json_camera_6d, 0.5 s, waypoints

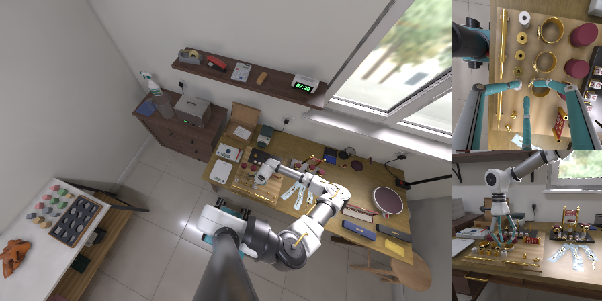R 242 258 1187, 1 42 91, 70 -65 29, 37, tips 0 -25 199, 21 12 199, -21 12 199. Base. Camera 1256, 0 -42 -91
{"arm": {"position": [0.242, 0.258, 1.187], "rotation": [-0.715, -0.633, 0.298, 0.699, -0.652, 0.293], "gripper": 0.037, "thumb": [0.000, -0.025, 0.199], "index": [0.021, 0.012, 0.199], "middle": [-0.021, 0.012, 0.199]}, "base": [0.000, 0.000, 0.000]}

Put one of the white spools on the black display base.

{"arm": {"position": [0.240, 0.290, 1.191], "rotation": [-0.742, -0.604, 0.290, 0.670, -0.674, 0.311], "gripper": 0.036, "thumb": [0.000, -0.024, 0.199], "index": [0.022, 0.013, 0.199], "middle": [-0.022, 0.013, 0.200]}, "base": [0.000, 0.000, 0.000]}
